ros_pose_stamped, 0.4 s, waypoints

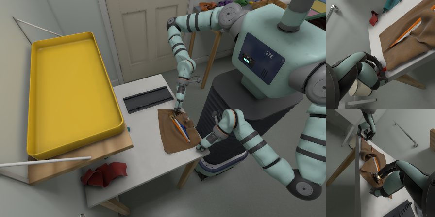R 379 -92 35, 15 11 -98, 63 76 17, 40, tips 13 13 104, 18 65 105, 4 65 105. L 367 142 -3, 0 0 -100, -98 -21 0, 0, tips 16 -31 89, 18 -45 91, 5 -38 53. Base. Camera 676 337 709, -26 -53 -80, -91 40 3
right_pose: {position: {x: 0.3786, y: -0.0917, z: 0.0346}, orientation: {x: 0.340, y: 0.936, z: 0.075, w: 0.051}}
right_gripper: {position: 0.0396}
right_thumb: {thumb_x: 0.0128, thumb_y: 0.0131, thumb_z: 0.1045}
right_index: {index_x: 0.0181, index_y: 0.0652, index_z: 0.1053}
right_middle: {middle_x: 0.0037, middle_y: 0.0653, middle_z: 0.1049}
left_pose: {position: {x: 0.3671, y: 0.1424, z: -0.0030}, orientation: {x: 0.779, y: -0.627, z: 0.000, w: 0.001}}
left_gripper: {position: 0.0000}
left_thumb: {thumb_x: 0.0159, thumb_y: -0.0310, thumb_z: 0.0895}
left_index: {index_x: 0.0176, index_y: -0.0447, index_z: 0.0907}
left_middle: {middle_x: 0.0054, middle_y: -0.0377, middle_z: 0.0531}
base: {forward: 0.0000, left: 0.0000, turn_left: 0.000}

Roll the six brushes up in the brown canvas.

right_pose: {position: {x: 0.3627, y: -0.0783, z: 0.0350}, orientation: {x: 0.451, y: 0.879, z: 0.126, w: 0.090}}
right_thumb: {thumb_x: 0.0128, thumb_y: 0.0129, thumb_z: 0.1045}
right_index: {index_x: 0.0180, index_y: 0.0653, index_z: 0.1053}
left_pose: {position: {x: 0.3672, y: 0.1425, z: -0.0032}, orientation: {x: 0.779, y: -0.627, z: 0.000, w: 0.001}}
left_thumb: {thumb_x: 0.0185, thumb_y: -0.0389, thumb_z: 0.0858}
left_index: {index_x: 0.0175, index_y: -0.0362, index_z: 0.0848}
left_middle: {middle_x: 0.0054, middle_y: -0.0373, middle_z: 0.0534}
base: {forward: -0.0001, left: 0.0000, turn_left: 0.000}
